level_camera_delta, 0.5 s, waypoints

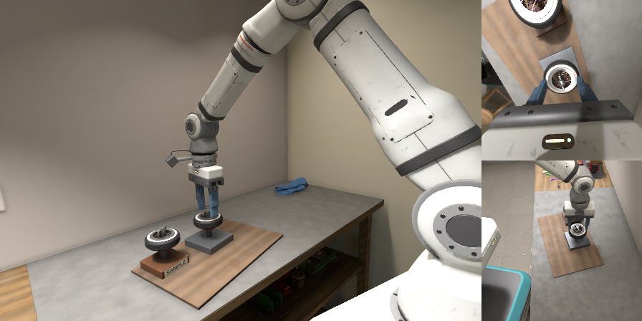R -101 255 678, 0 100 0, -60 0 80, 59. Camera 362, -1 18 98, 100 4 0

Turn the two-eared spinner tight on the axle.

R501480498500500500501
